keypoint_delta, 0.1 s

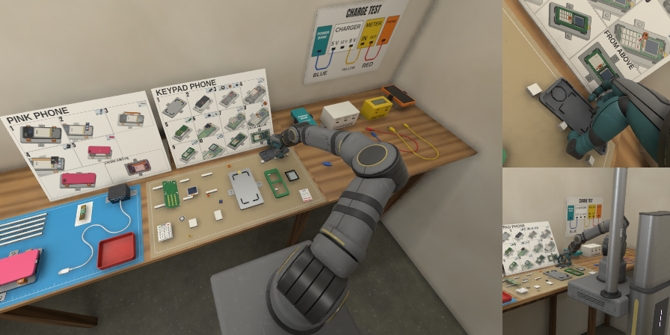R 96 688 632, -1 100 0, -49 -1 87, 39, tips 13 4 96, 13 74 97, 5 37 62. Base. Camera 692, 0 78 62, 100 0 0

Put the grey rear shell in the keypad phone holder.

R499501500505500496500501504t500500500i500500500m500499500 B500500500
